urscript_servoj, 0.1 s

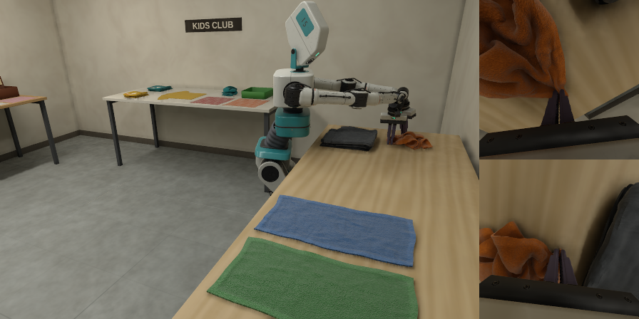R joints 85 -5 -94 39 93 -80 -35, 586 28 814, 2 9 -100, -98 19 0, 5. L joints 85 -4 -99 10 -96 75 -122, 705 197 818, 21 19 -96, -67 74 0, 4. Torso joints 301. Base. Camera 77 -1894 1436, -17 92 -36, 98 17 -3
servoj([1.4921, -0.0929, -1.6384, 0.6870, 1.6191, -1.3913, -0.6028]) # right
rq_move(245) # right
servoj([1.4841, -0.0706, -1.7356, 0.1672, -1.6696, 1.3003, -2.1210]) # left
rq_move(247) # left
set_torso([0.301])
set_base([0.000, 0.000, 0.0000])

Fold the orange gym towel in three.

servoj([1.4837, -0.0964, -1.6419, 0.6825, 1.6168, -1.3875, -0.6046]) # right
rq_move(255) # right
servoj([1.4702, -0.0787, -1.7086, 0.1486, -1.6954, 1.2948, -2.1311]) # left
rq_move(255) # left
set_torso([0.309])
